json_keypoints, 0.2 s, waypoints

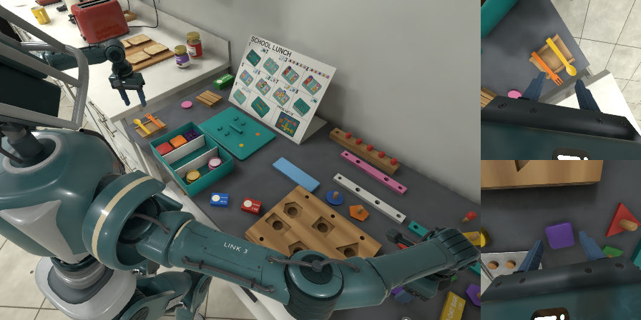R 319 -742 33, 1 -1 -100, 100 -10 1, 69. L 459 299 127, 0 0 -100, -39 92 0, 58. Base. Camera -56 -521 730, 56 37 -74, 52 -85 -3
{"right": {"points": [318.4, -741.0, 153.1, 274.8, -737.6, 32.8, 363.5, -746.3, 33.4]}, "left": {"points": [458.8, 298.5, 247.4, 443.2, 334.9, 127.6, 474.1, 263.0, 127.3]}, "base": [0.0, 0.0, 0.000]}

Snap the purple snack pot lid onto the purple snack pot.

{"right": {"points": [318.2, -741.0, 135.1, 274.8, -737.6, 14.7, 363.5, -746.3, 15.4]}, "left": {"points": [458.9, 298.4, 247.4, 443.4, 334.8, 127.6, 474.2, 262.9, 127.3]}, "base": [0.1, 0.1, 0.000]}
